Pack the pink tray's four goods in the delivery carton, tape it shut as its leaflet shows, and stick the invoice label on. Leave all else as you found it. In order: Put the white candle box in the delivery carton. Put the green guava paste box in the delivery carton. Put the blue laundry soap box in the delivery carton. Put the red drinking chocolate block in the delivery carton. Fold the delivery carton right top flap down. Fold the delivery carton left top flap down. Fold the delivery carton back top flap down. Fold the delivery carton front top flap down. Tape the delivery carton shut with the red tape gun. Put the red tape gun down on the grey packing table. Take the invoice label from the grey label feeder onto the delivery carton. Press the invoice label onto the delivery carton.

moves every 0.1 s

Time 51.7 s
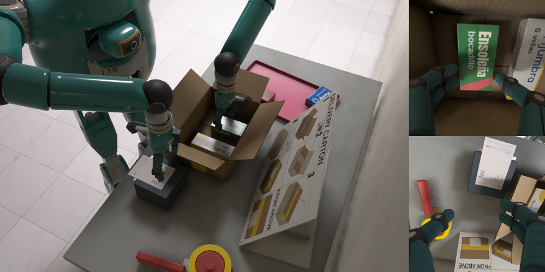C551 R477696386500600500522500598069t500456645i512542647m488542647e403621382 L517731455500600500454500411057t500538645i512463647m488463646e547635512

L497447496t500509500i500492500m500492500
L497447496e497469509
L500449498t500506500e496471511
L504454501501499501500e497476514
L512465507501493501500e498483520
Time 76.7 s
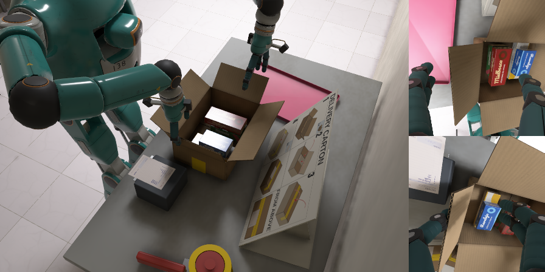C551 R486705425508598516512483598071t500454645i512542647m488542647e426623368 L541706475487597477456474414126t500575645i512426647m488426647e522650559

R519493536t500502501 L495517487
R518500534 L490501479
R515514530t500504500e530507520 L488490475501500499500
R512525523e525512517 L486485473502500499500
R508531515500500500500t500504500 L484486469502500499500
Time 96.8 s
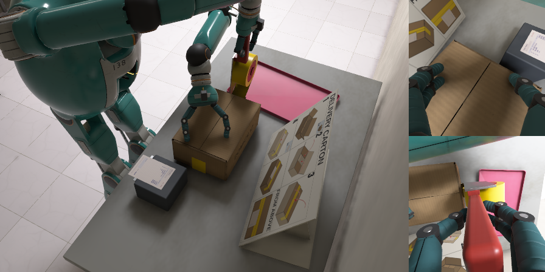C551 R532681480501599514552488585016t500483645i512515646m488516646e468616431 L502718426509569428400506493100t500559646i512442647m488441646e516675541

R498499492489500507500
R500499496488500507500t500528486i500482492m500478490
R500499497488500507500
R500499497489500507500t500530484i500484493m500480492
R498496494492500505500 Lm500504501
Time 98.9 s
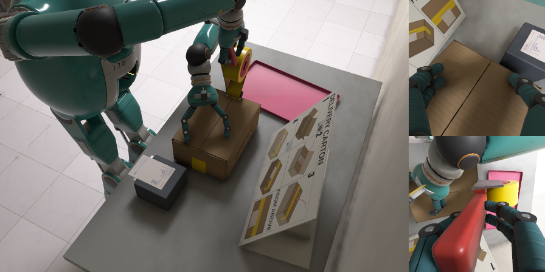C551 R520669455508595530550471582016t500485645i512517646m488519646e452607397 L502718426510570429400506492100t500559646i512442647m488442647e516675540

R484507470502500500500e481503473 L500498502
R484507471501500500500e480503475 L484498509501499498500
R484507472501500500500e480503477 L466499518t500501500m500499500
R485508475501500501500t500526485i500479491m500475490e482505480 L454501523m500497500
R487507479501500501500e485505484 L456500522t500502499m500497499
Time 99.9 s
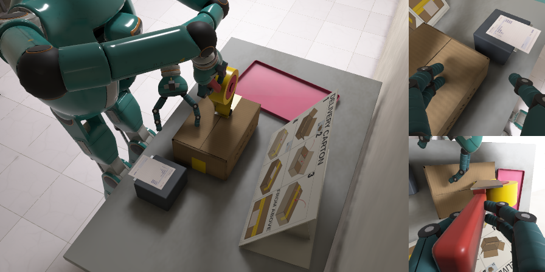C551 R507671430514590541548458577016t500484645i512517646m488518646e431612374 L480718437512570429401508491100t500559645i512442647m488442646e512684543

R488508479501499500500e483506487 L501511501
R484510470502499500500e476509484
R479511460504500499500e467511481
R476512453505500499500e462511481
R474513450505500499500e461512483 Lm500502501
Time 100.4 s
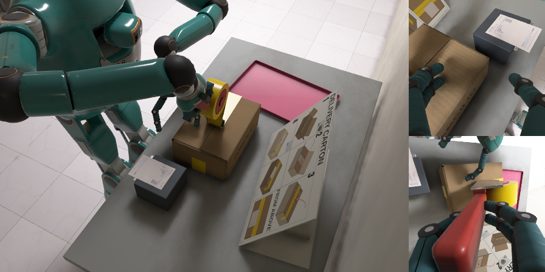C551 R498674413518585549545449573016t500484645i512517646m488518646e415617365 L480718437513569429401511492100t500559645i512442647m488441646e511684543

R474512450504500498500e462513486
R476511454503500498500e468511490
R485508472501500500500e483504496 Lm500503502
R495505491e498499500
L503509501
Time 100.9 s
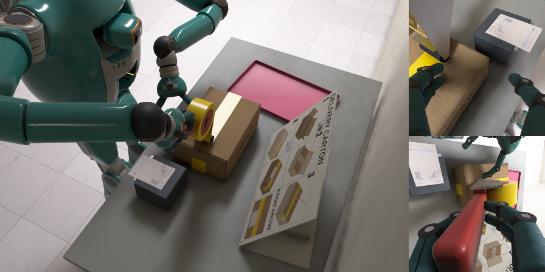C551 R488678395521580556543441568016t500484645i512517646m488518646e401621360 L480718437514569429401511492100t500559645i512442647m488441646e511684542

hold
R499504497
R495505488499500501500
R491506478501500500500 Lm500503502
R490507474502500500500
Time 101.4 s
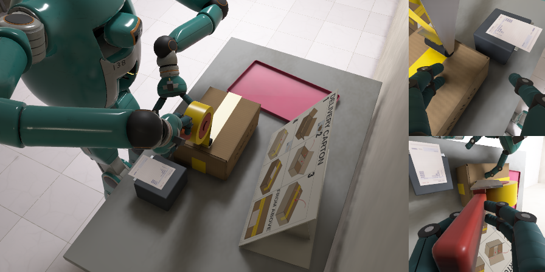C551 R486678390522579557542439567016t500484645i512517646m488518646e399622360 L480718437514569429401511492100t500559645i512442647m488442647e511684542

R491506477504500498500
R494505485509500495500
R498505492515501492500
R498503493518501490500i500480493m500477491 Lm500503501
R496503488517501490500e488523497
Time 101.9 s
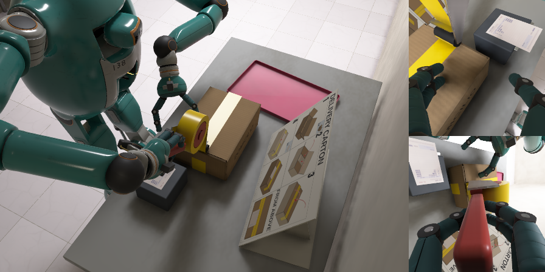C551 R483681383531561573534421551016t500485644i512517646m488519647e393629358 L480718437514569429401511491100t500559645i512442647m488442647e511684542

R492506480514501492500i500478491m500474489e490526497
R488511474511501494500t500523488i500476489m500473488e492525498
R489516477508500496500e496527499
R493519484506500497500e500527499 Lm500503501
R498514493
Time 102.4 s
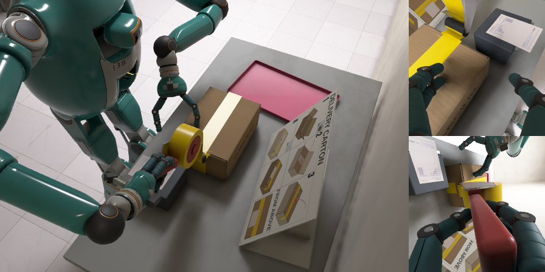C551 R478687373537544582526410536015t500486643i512518647m488519647e390643357 L480718437514569429401511491100t500559645i512442647m488442647e511684542

R500505498
R501499500
Lm500503501
R501500500502500499500
R501500499
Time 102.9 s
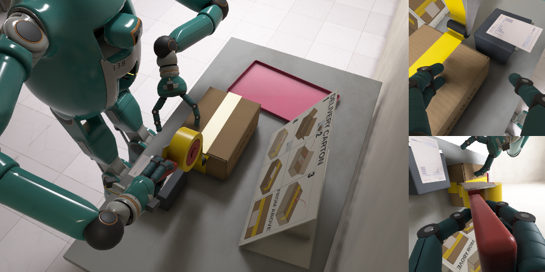C551 R477688372538543582526410535015t500486643i512518647m488519647e390644357 L480718437514569429401511491100t500559645i512442647m488442646e511685542

R501502501
R501505505500500501500t500522489i500476488m500473487
R501506507499500501500e498504500
R502505507499500501500e496505501
R503503507501500500500e499506500
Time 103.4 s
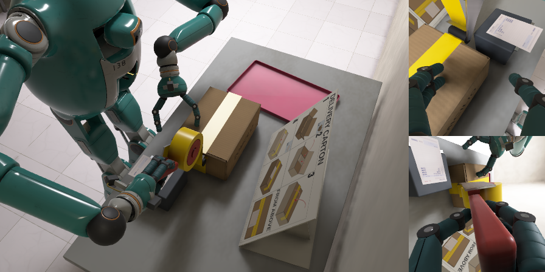C551 R478691375537545581527411537015t500486643i512517647m488519647e389645357 L480718437514569429401511491100t500559645i512442647m488442646e511684542

R503502506504500498500e500509500
R503502503507500496500e500515501
R502502501510500494500e500521502
R502502502511500494500
R503500503
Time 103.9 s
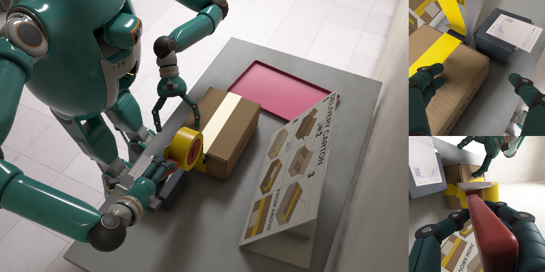C551 R478692375540536584523407529016t500483643i512515646m488516647e389652357 L480718437514569429401511491100t500559645i512442647m488441646e511685542

R503498504505500497500t500526489i500480491m500477489 Lm500504502
hold
hold
R505507506502500499500e501513502
R506513510499500500500e500515502
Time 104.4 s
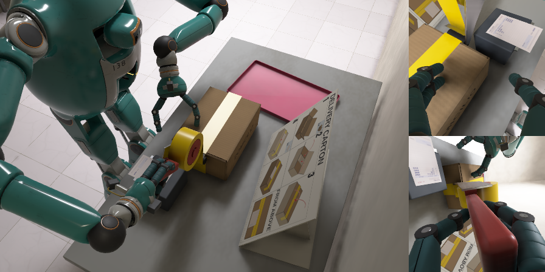C551 R478693376540537584523407530016t500483643i512515646m488516647e389653358 L480718437514569429401511491100t500559645i512442647m488442647e511684542

R509504518495500503500e498506501 Lm500504501
R514487526490500505500e500492499
R516478530488500506500
R516478531487500507500 Lm500504502
R512483524488500507500
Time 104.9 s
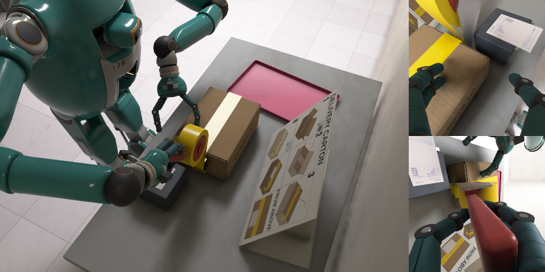C551 R484688386533562571534422552016t500483644i512515646m488516647e390646357 L480718437514569429401511491100t500559645i512442647m488442646e511684542

R508485514490500506500 L502507501
R506477510490500506500m500476488 L502498501
R506463510489500507500 L502486501m500504501
R506454509486500508500 L501468500
R505455506484500508500 L500459500m500498499
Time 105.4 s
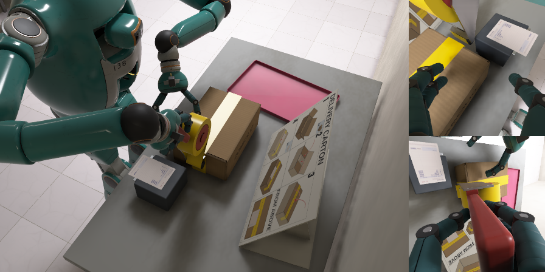C551 R487673393522582553544443569016t500484644i512516647m488517647e399635358 L481711437512570430401508491098t500559645i512442647m488445648e514680541

R501469487484500503500e513477504 L500473500m500497499
R497487466487500497500t500524489i500478490m500475487e494485501
R494498451489500494500e484493499 L500500499m500498499
R493499447489500493500e481495499
R493503449488500493500e483498498
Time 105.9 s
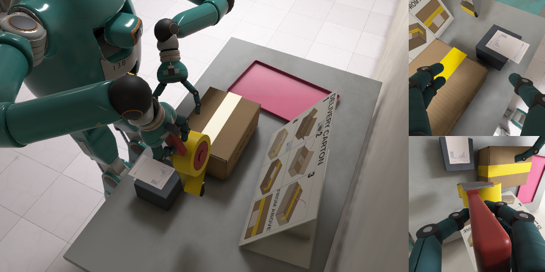C551 R486665374525592530543462582016t500484644i512516647m488517647e397628359 L481704437512570430401508491099t500559645i512442647m488442647e515676540

R495504450488500493500e484497499
R501504452488499493500
R507503453488500493500
R516510458489500494500
R525512462489500493500
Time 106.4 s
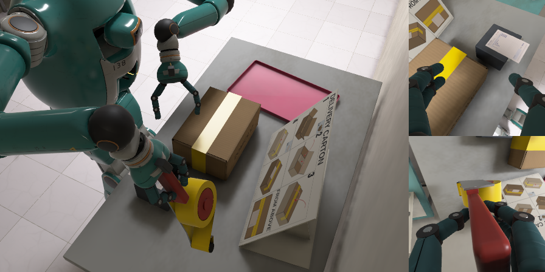C551 R488668347536593509538476589016t500484644i512516647m488517647e395628358 L481704437511571430401507491099t500559645i512442647m488442646e515676540

R534514466489500492500
R540515469488500492500
R543515471488500492500
R545516472488500492500
R544516472489500492500e535512508
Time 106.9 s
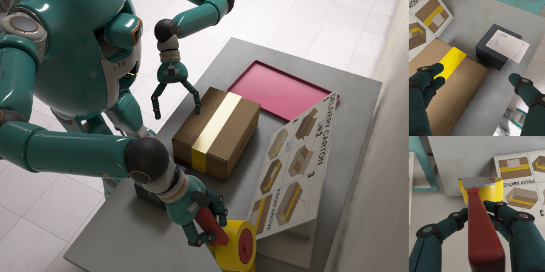C551 R509676329548587490536491593016t500483644i512515646m488517647e410636360 L481704437511571430401508491099t500559645i512442647m488442646e516676540

R541518474489500492500e533512510
R528523483492500494500e522514507
R514529492i500480490m500474486
R505531498
R502524501
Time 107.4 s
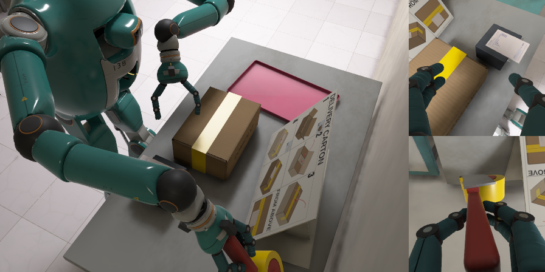C551 R521690321553583481535499594016t500483645i512514646m488516647e421643363 L481705437511571430401507491099t500559645i512442647m488442646e516676539

R501513502
R500504501499500499500t500526488i500482492
hold
hold
hold
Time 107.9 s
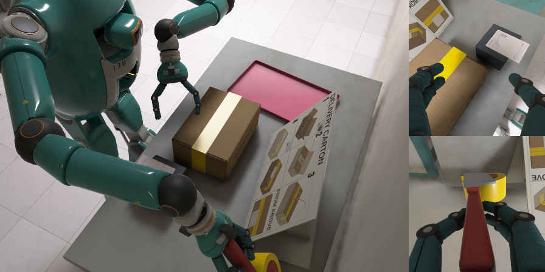C551 R521694321554582480535500594016t500482645i512514645m488516647e421645363 L481704437511571430401507491099t500559645i512442647m488442646e516676540

hold
R500499501
R500498502
hold
hold
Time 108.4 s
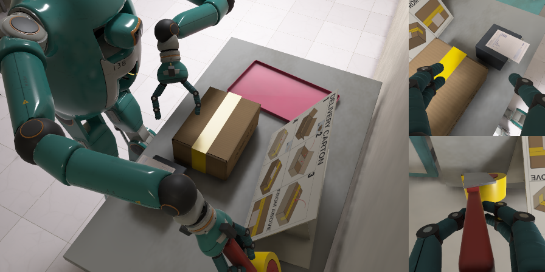C551 R521693321554582480535500594016t500482645i512514645m488516647e421645363 L481704437511571430401507491099t500559645i512442647m488442646e516676540

hold
R481502507501500503500t500522491i500486495m500478489 Lt500491500i500508500m500509500
R464505513502500508500t500518493i500489496m500481490 Lt500487500i500512500m500512500
R457507514503500510500t500516494i500490496m500483491 Lm500512500
R459511514505500511500t500514495i500491497m500484492 Li500512500m500512500
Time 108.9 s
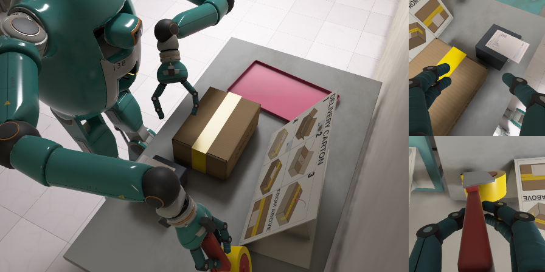C551 R507696326544588483535501594016t500482645i512514646m488516646e411643360 L481704437511571430401507491077t500547645i512453647m488453646e516676540

R461516514505500512500t500513495i500493498m500485493e480494495 Lt500497500i500512500m500512500
R462521514505500513500t500512496i500493498m500486494e484495496 Lt500497500i500512500m500512500
R464526513505500513500i500494498 Lt500494500i500512500m500512500
R467529512505500512500t500511496i500491496m500492497 Lt500492500i500512500m500512500
R471531510505500511500i500487495m500496499 Lt500488500i500512500m500512500
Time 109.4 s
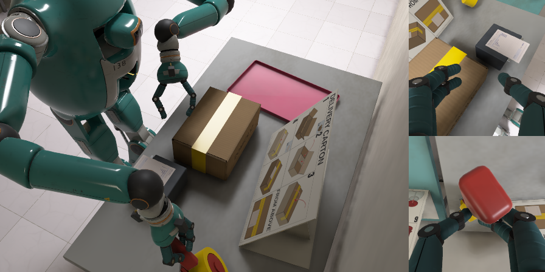C551 R487709334524597491535501594012t500484645i512518648m488508643e402642358 L481704437511571430401507491053t500540645i512470647m488470647e516676540

R473533509505500510500i500485494m500497500 Lt500488500i500512500m500512500
R476535509504500511500t500510497i500486495 Lt500488500i500513500m500512500
R478538508504501511500i500484493m500500501 Lt500488500i500506500m500505500
R483541507504500509500i500483493m500503502 Lt500488500i500506500m500505500
R487541505503500507500t500512496m500504503 Li500501500m500501500
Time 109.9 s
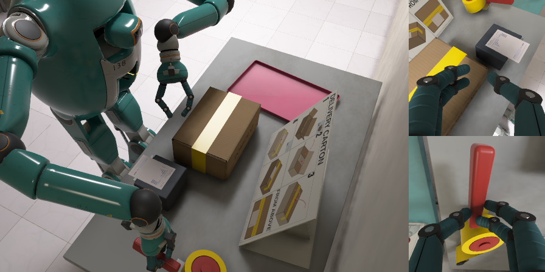C551 R475730338506600498535500594011t500483646i512519648m488504640e401649358 L481705437511571430401507491023t500522645i512482647m488482647e516676540

R492534503502500506500t500513495m500506504 Lt500498499i500506499m500505499
R496525502502500505500e513510504 Lt500498500i500502500m500502500
R499512501e510504502 Lt500497499i500503499m500502499
R499511502501499502500t500508497i500491497m500504504 L500501500t500492498i500505498m500504498
Rt500505498i500493498m500506505 Lt500501500i500501500m500500501
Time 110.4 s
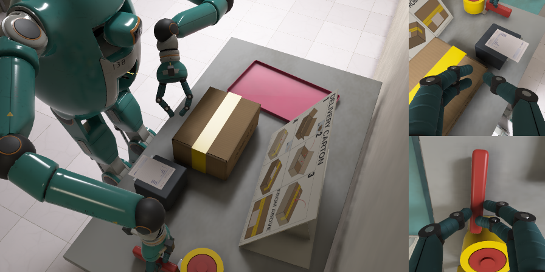C551 R473736339501600499536500593010t500484646i512518647m488504640e404653359 L480705438511571430401507491012t500516644i512487646m488486645e515676540

Lt500498499i500503499m500503499
Lt500501501i500497501m500498501
R500510500 Lt500497500i500501500m500501500
L502499498t500494499i500504499m500504499
L503498497t500491497i500506498m500506498
Lt500502501i500497501m500498501
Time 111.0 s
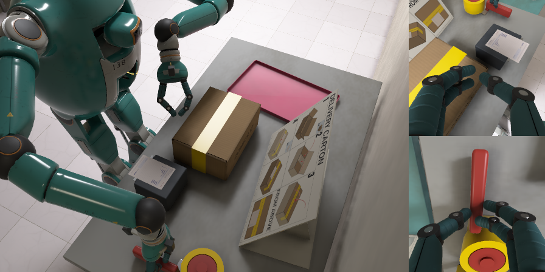C551 R473736339502600499535500594011t500483645i512518647m488504640e405653359 L481704437511571430401507491003t500511643i512491645m488490645e515676540

hold
L501500498
hold
R499508501t500504499i500496499m500504503
R499501501500500500500t500501500i500499500m500500501
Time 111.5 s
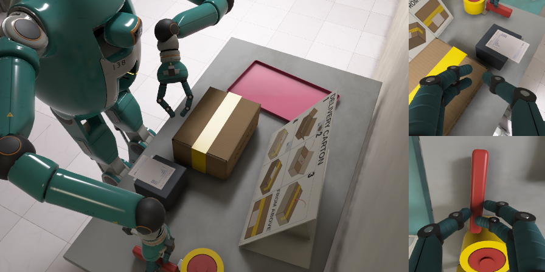C551 R473736339501600499535500594011t500483646i512518647m488504640e404653359 L481704437511571430401507491014t500517645i512485647m488485647e515676539

R499495501t500499500i500501500m500501500
R499491501t500497500i500503500m500503500
R499481501t500496500i500504500m500504500
R500463501t500493500i500506500m500510503
R500454502500503499500i500504499m500513504
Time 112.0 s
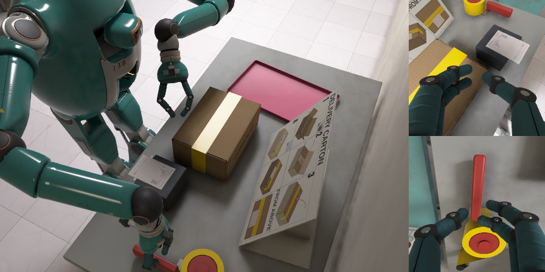C551 R473724339502600499536500593022t500477646i512523648m488510642e402648358 L481704437511570430401508491014t500517645i512485647m488485647e516676539

R499460504501510498500m500513505
R500469506502519495500m500510503
R500479508503531492500m500507502
R500486509504539489500e479487498
R501490510505541488500m500503501e478487499
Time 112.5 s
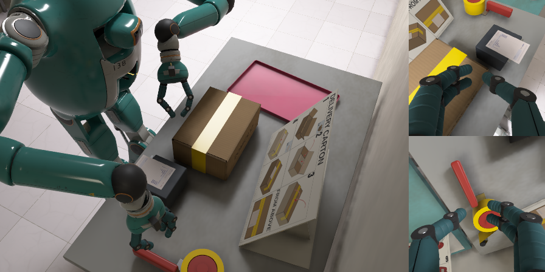C551 R474710343516599498576489563031t500475646i512524647m488522646e393640357 L481704437511571430401507491014t500517645i512485647m488485647e516676539

R501491511505542488500
R502490511505542488500
R502491511507542488500
R502491511510540488500
R501491511513539487500
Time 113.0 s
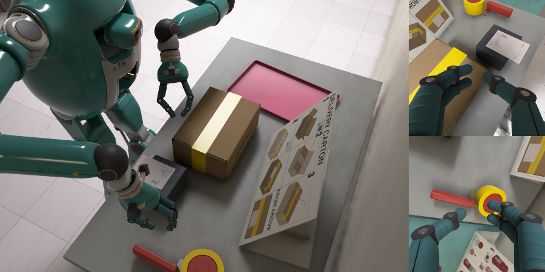C551 R475705349534594492593465490032t500475646i512524647m488524647e382634358 L481704437511571430401507491014t500517645i512485647m488485647e516676539

R501492511516538486500
R502491511517539485500
R502491511516539485500
R502492511516537485500
R502492511517536485500
